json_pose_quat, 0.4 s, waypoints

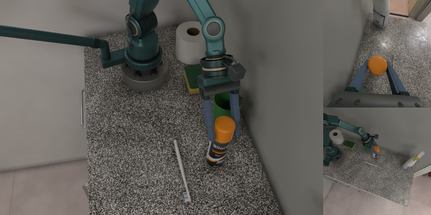R 370 55 139, 56 -8 -82, -13 -99 0, 47. Camera 687 -225 735, -58 24 -78, 39 92 -1
{"arm": {"position": [0.370, 0.055, 0.139], "rotation": [0.022, 0.952, -0.063, 0.298], "gripper": 0.047}}

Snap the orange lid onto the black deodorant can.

{"arm": {"position": [0.369, 0.056, 0.138], "gripper": 0.069}}
